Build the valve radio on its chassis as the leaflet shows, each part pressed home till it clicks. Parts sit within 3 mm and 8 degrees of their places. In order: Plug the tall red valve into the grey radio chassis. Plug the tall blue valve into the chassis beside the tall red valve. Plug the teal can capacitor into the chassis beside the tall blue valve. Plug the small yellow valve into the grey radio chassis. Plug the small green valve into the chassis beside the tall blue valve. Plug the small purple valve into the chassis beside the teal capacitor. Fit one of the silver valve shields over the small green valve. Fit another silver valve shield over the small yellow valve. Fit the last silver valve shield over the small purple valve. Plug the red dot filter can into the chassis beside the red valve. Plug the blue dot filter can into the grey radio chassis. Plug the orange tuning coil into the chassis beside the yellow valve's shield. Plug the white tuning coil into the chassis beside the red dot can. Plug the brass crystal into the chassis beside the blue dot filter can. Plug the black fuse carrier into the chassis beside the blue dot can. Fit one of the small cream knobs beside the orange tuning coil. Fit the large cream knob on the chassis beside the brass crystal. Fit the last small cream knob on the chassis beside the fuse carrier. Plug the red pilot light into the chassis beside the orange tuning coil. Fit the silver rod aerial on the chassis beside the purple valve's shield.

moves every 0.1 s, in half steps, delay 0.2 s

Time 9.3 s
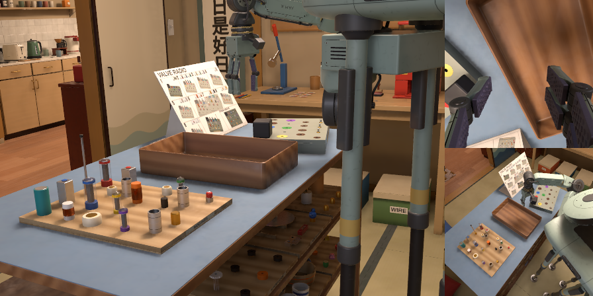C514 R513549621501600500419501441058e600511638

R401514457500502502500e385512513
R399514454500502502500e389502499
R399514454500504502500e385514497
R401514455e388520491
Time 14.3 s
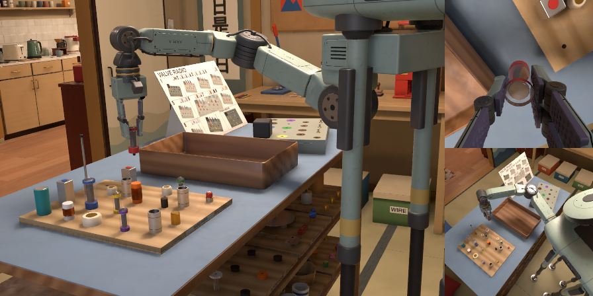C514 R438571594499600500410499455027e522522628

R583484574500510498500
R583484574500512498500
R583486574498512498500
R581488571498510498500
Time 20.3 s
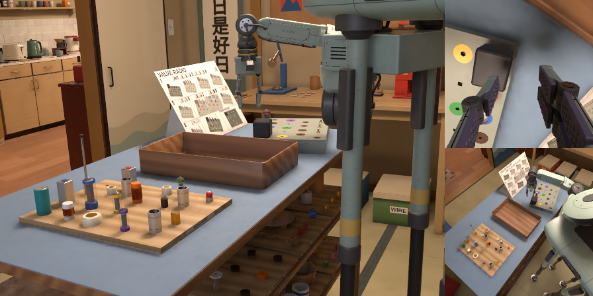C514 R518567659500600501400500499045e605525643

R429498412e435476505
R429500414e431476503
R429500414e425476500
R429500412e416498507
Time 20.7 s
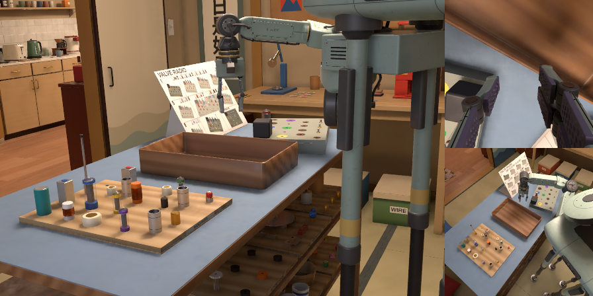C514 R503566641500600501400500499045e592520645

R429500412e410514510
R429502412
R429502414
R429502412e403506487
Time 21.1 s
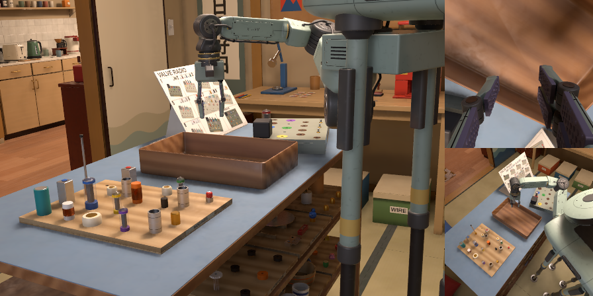C514 R488566622500600501400500499045e574519646

R429502412e399518485
R430504416e404514477
R431502414e408498466
R431502414
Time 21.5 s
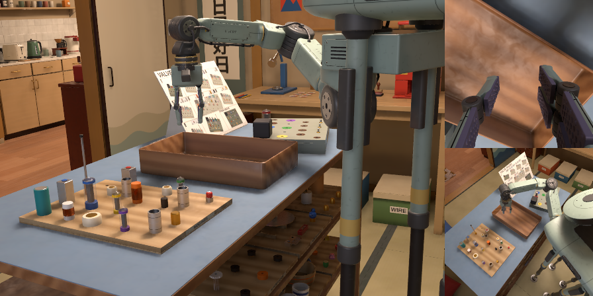C514 R473567603500600500400500499045e553519643

R431504414
R429506412
R431504414
R429504414
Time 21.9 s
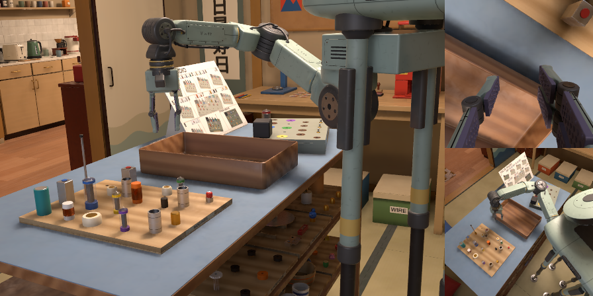C514 R458567585501600500400501499045e533518634

R431506414
R432508416
R429508414
R429510414
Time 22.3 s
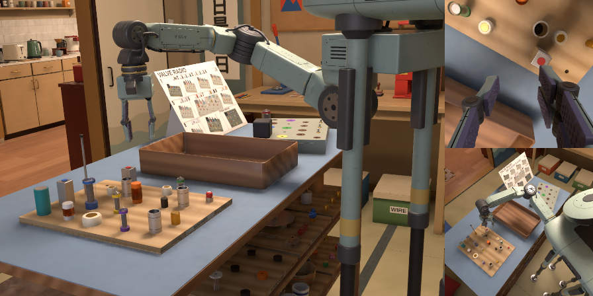C514 R444568567501600500400501499045e515519620

R431514414
R430520416
R435524425
R455532448
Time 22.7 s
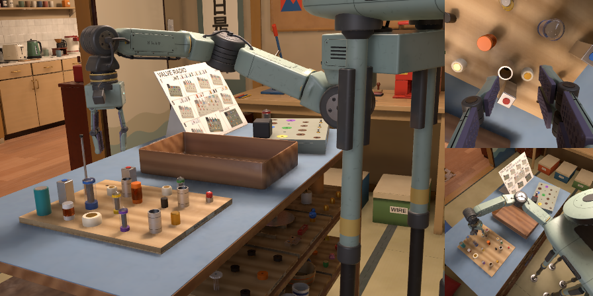C514 R429571548501600500400501499045e500522600

R475534473
R491522493
hold
hold
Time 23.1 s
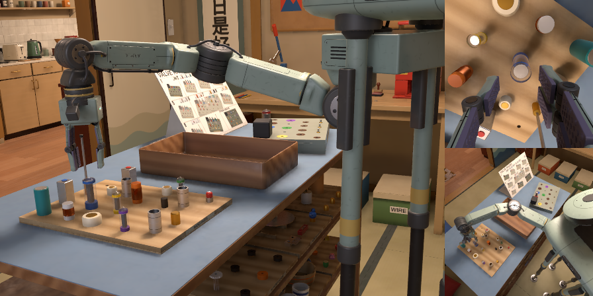C514 R419577535501600500400501499045e493527585

hold
R500518502
R500534502
R500542502
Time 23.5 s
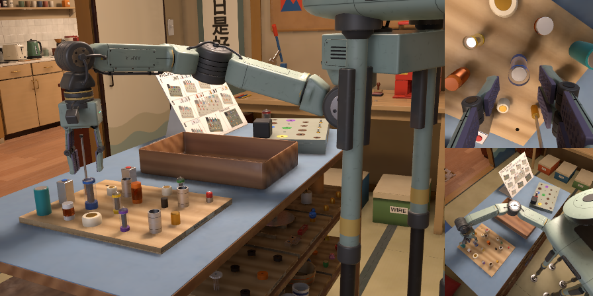C514 R419578535500600500400500499045e493528586

R500542500498500500492
R500536500
R500526500
R500514500
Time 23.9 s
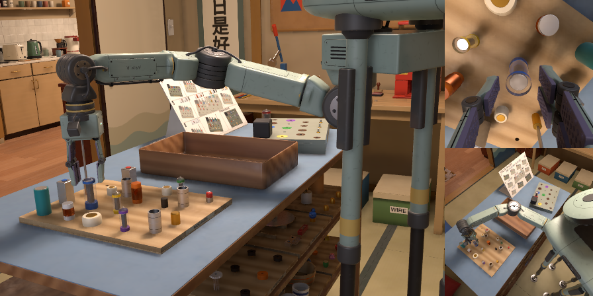C514 R419586536500600500400500499045e492531588

hold
hold
R500500500500500500463
hold
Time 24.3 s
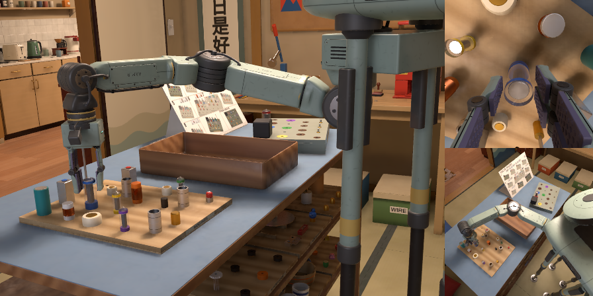C514 R419590536500600500400500499037e492533589

hold
hold
hold
hold
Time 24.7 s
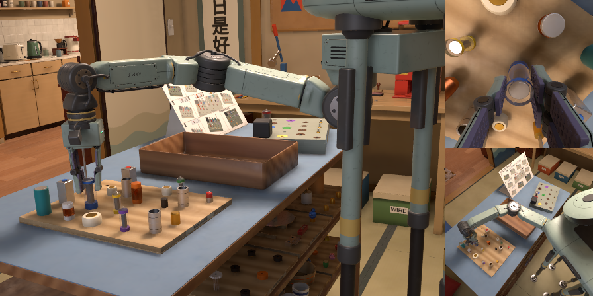C514 R419590536500600500400500499028e492533589

hold
hold
R500474500
R501448504
R506436519
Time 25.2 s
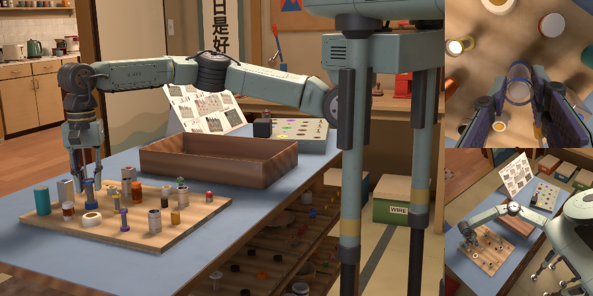C514 R419590536500600500400500499027e492533589

R513440542
R521452571
R528460591
R533470601
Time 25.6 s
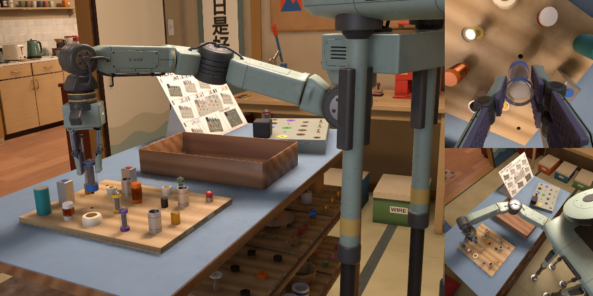C514 R420578540500600500400500499027e494528591

R537476604
R539482604
R539486600
R543488603
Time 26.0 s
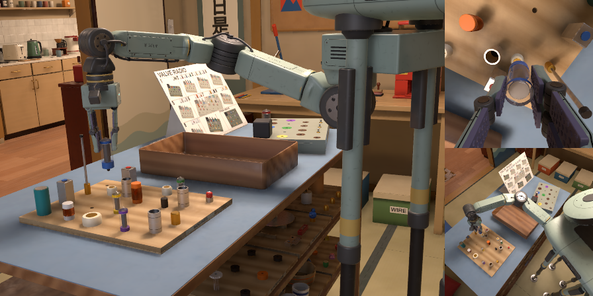C514 R427571561499600499400499499027e504523607

R545488601
R547490599
R551492600e569490556
R552494598
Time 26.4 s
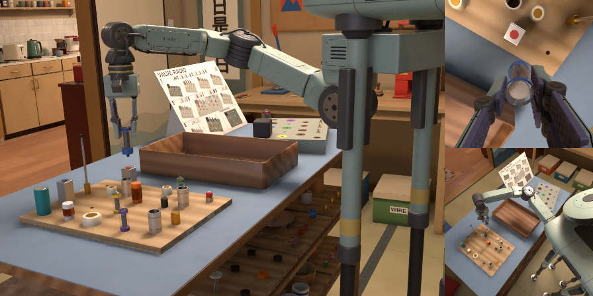C514 R435568582499600499400499499027e516522622

R553494600
R556496596
R560496595
R562496593
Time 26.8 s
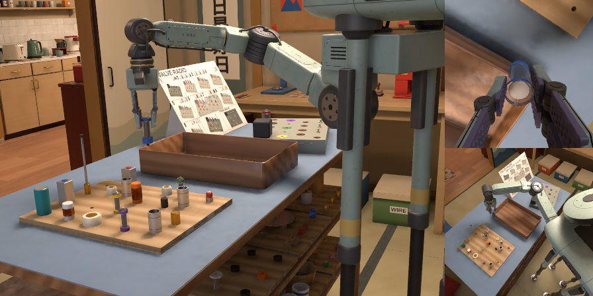C514 R446567603499600499400499499027e531520633

R563496591
R563498589
R565498589
R571498588
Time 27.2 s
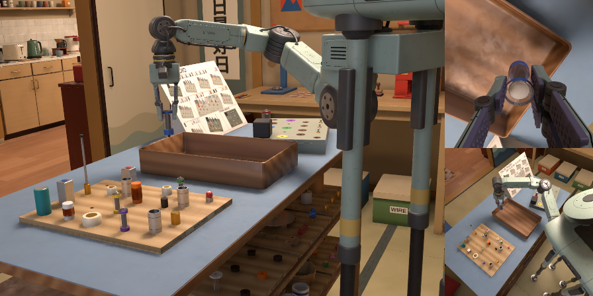C514 R460566623499600499400499499027e547521642

R572498584
R574498584
R574498582
R576500579
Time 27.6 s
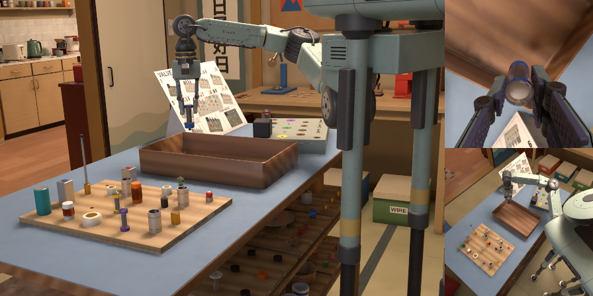C514 R474566642500600499400500499027e563523647

R579500577
R581500577
R581502573
R585502574
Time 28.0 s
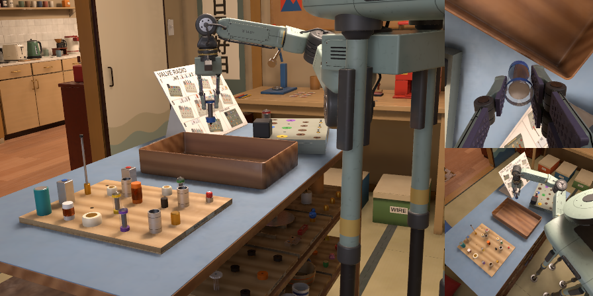C514 R491565659500600499400500499027e578525649

R586502570
R588502570
R586504566
R588506564
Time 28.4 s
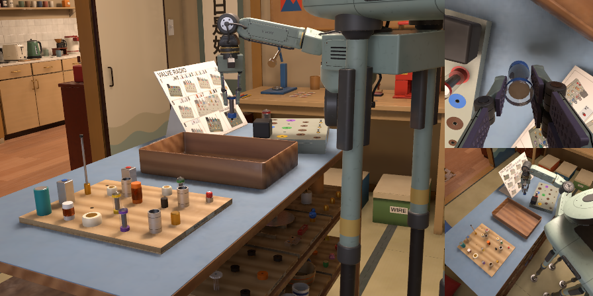C514 R509566675500600499400500498027e592528648

R589510562
R591516560e551492481
R580522551e545484478
R554526533e530494486
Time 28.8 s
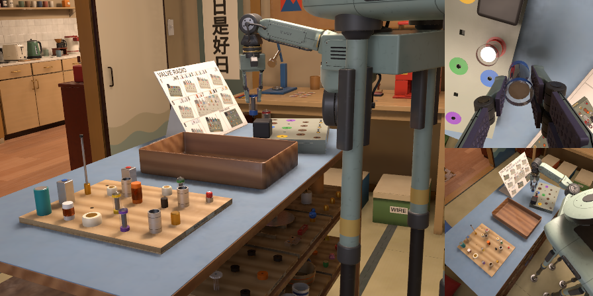C514 R528567689500600499400500499027e603530646

R526532516
R507522505
hold
R498500500
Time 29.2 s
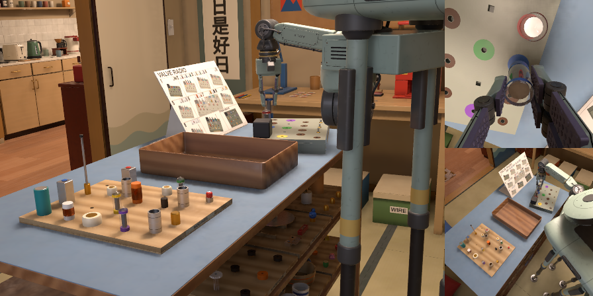C514 R540573697500600499400500499027e610530643

hold
R500500500
hold
hold
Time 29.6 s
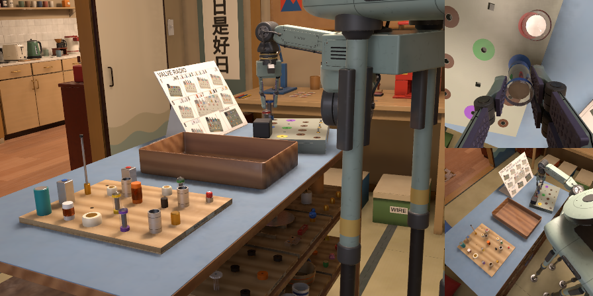C514 R540574697500600500400500499027e610530643

hold
hold
R500512502
R498522502
R498526502
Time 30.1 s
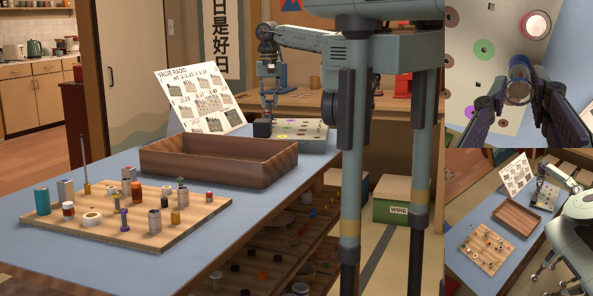C514 R540574697500600500400500499027e610530643

R498522500
R500522500
R502524500
R502516500
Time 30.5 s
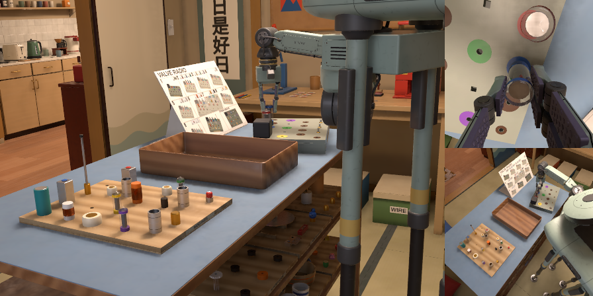C514 R540579697500600499400500499027e611532644

hold
R500510500500500500500
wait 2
R502504500
R502498498
hold
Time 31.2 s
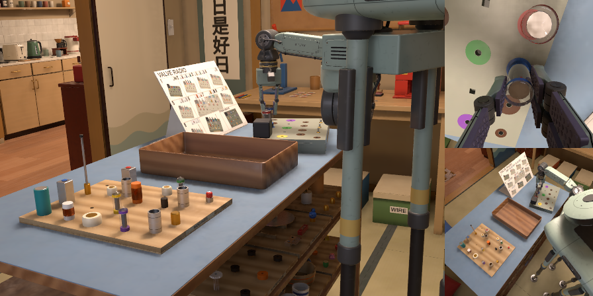C514 R540581697500600500400500499027e611533644

hold
R502498498500500500515
hold
hold
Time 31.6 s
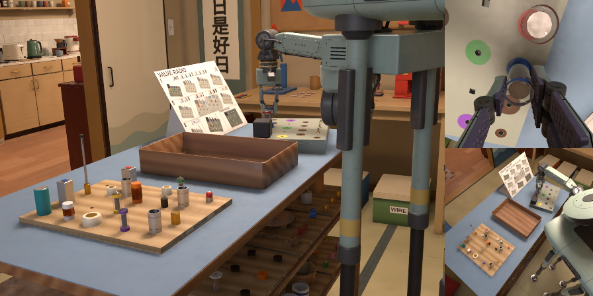C514 R540581697500600500400500499027e612533644

R500498500
hold
hold
hold
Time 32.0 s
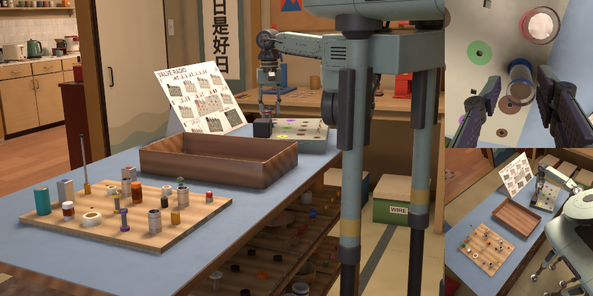C514 R540580697500600500400500499042e612533643

hold
hold
hold
R500502500
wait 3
R500470500
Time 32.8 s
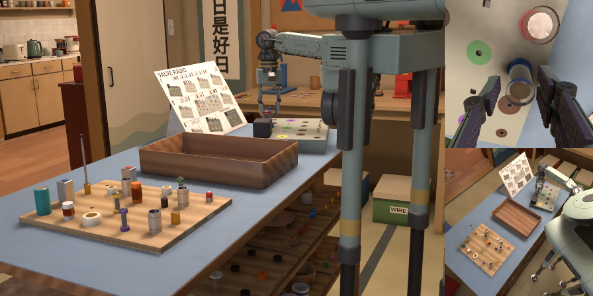C514 R540580697500600500400500499042e612533643

R499442496
R489442474500502500500
R479460447498504500505
R468476419496510499500
